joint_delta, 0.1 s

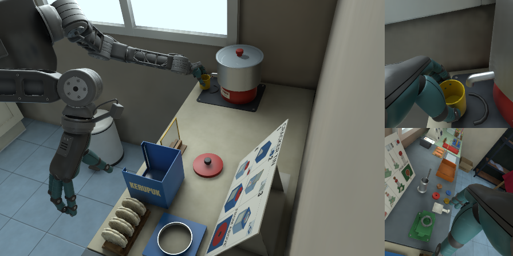R joints 109 -9 -113 52 -88 97 -54, 628 29 394, 5 11 -99, 35 -93 -8, 96, tips 15 -12 123, 21 106 124, 4 106 125, -13 107 122. L joints -44 21 49 94 -5 -66 118, 55 786 58, 20 37 -91, 74 -67 -11, 49, tips 15 -14 124, 24 -79 125, 6 -78 125, -10 -42 56. Torso joints 425. Camera 1111 -12 920, -62 41 -67, 60 79 -7

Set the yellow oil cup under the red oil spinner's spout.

R500501500502500500501500 L527518492472500501498485t501485498i498509499m500507498r500500500
